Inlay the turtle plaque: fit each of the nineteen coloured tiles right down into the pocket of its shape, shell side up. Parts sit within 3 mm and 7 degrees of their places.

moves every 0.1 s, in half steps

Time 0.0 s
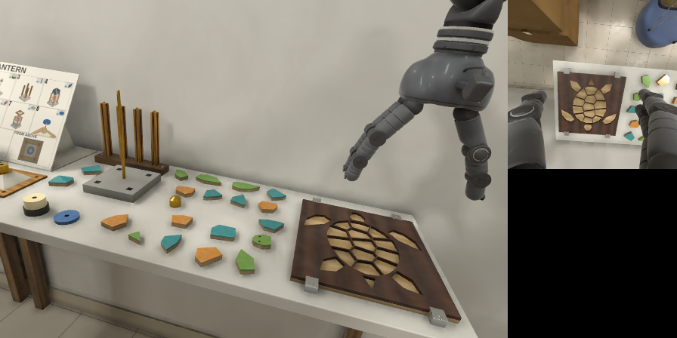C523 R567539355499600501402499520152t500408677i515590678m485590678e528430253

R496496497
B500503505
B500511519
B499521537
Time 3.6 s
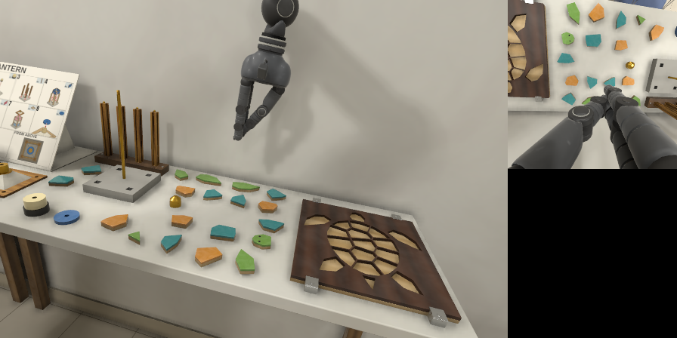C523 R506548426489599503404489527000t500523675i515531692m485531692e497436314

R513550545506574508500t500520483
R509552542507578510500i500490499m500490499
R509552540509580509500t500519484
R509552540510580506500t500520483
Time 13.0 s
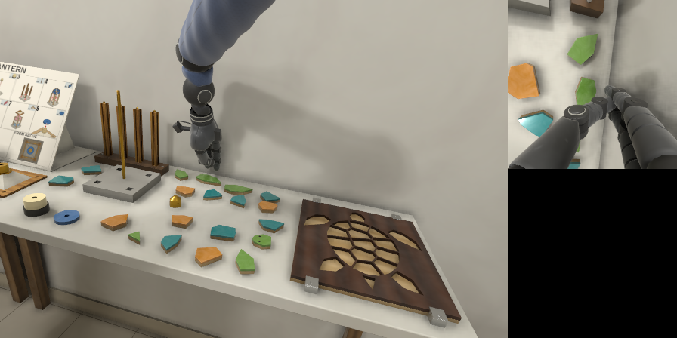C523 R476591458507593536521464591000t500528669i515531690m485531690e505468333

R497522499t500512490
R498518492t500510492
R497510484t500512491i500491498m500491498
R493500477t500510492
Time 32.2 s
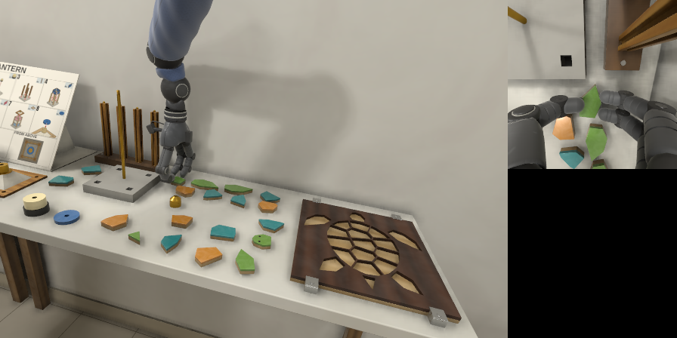C523 R452598451499600500527500596021t500477658i515520659m485520660e485457361

Rt500500501i500500501m500499500
R498496496t500502500i500499500m500499500
Rt500501501i500501501m500501501
hold
Rm500501500
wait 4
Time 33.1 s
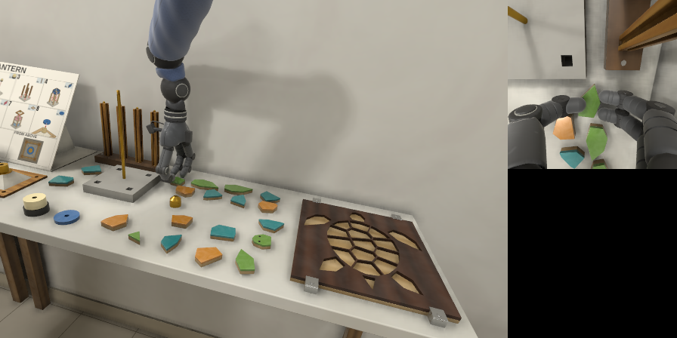C523 R452598451499600500527500596019t500478658i515520660m485520660e485457360

Rt500492501i500508500m500508500
Rt500482502i500515500m500515500
Rt500480502
Rt500483501m500508500
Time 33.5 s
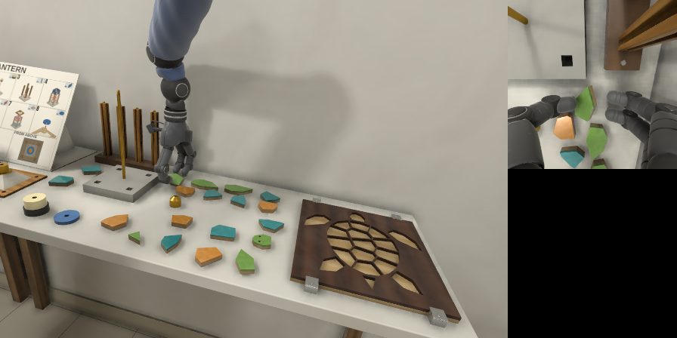C523 R452598451499600500527500596049t500461660i515533660m485533660e485457360

Rt500494500
Rt500503499
Rt500506499
Rt500505499
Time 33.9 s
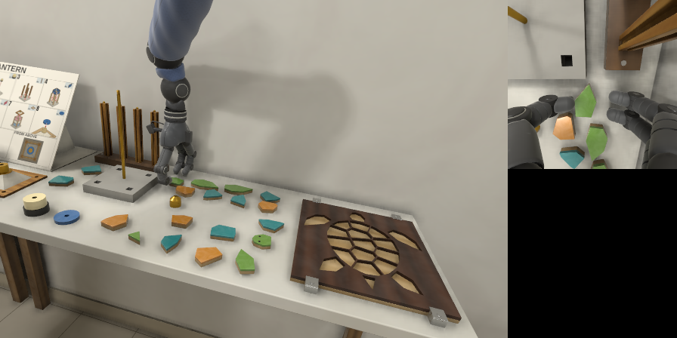C523 R452598451499600500527500596050t500462659i515534660m485534660e486457360

hold
hold
R499486498t500505500i500496500m500496500
R499474498t500505500
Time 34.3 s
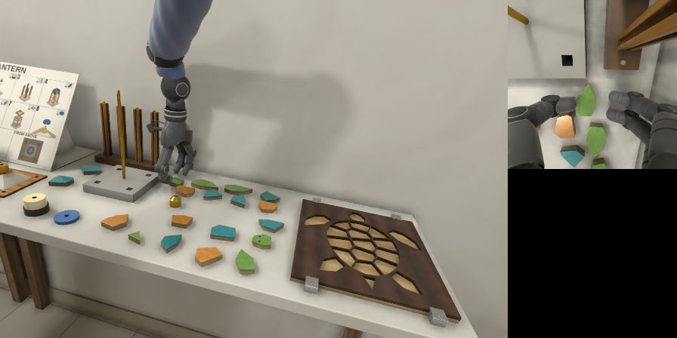C523 R452596451499600500527500596045t500465659i515533660m485533660e486457360

R498458496500496500500t500501500i500499500m500499500
R498448496500492500500t500504499i500497499m500496499
R503462496500490500500t500501500i500499500m500499500
R505486497500490500500
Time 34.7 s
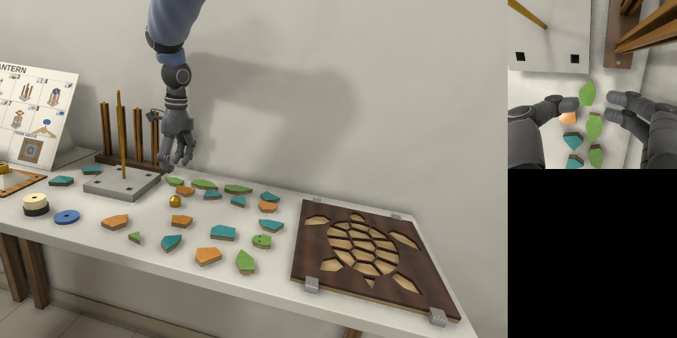C523 R453589450499600500522500598039t500469658i515530660m485530660e486453357

R505510496500492500500
R501516497
R498512496500498500500
hold
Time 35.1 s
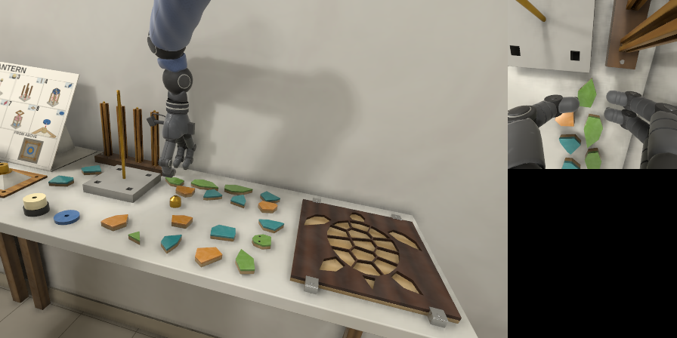C523 R453592450499600500518500598039t500468658i515530660m485530660e486454358

R498496496
hold
R499496498
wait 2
R499496498
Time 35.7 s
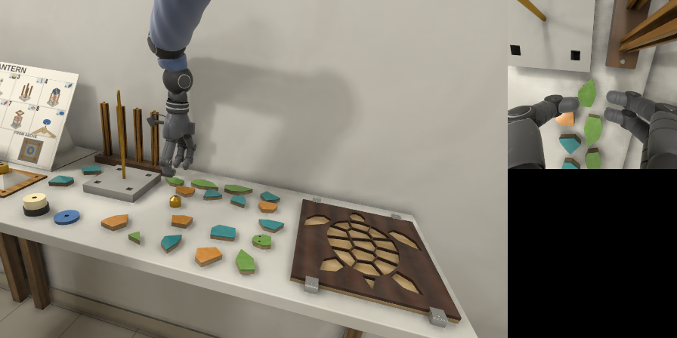C523 R453592450499600500518500598039t500468658i515530660m485530660e486454358

hold
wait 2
R497486499500504500500
R496476497500506500500
R490480489499512498500
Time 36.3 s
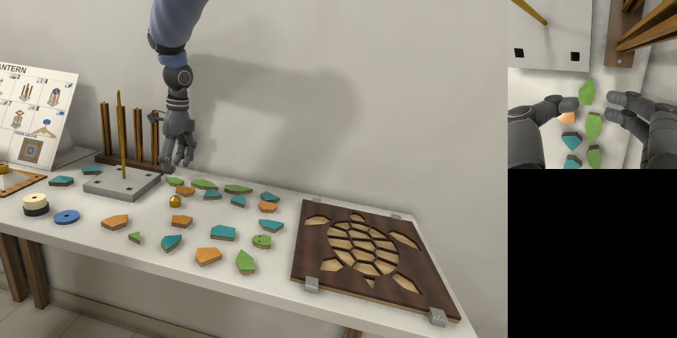C523 R453589450499600500522500598039t500468658i515530660m485530660e486453357

R484492481499516498500
R487508486500514500500
R495516494500510500500
R498512496
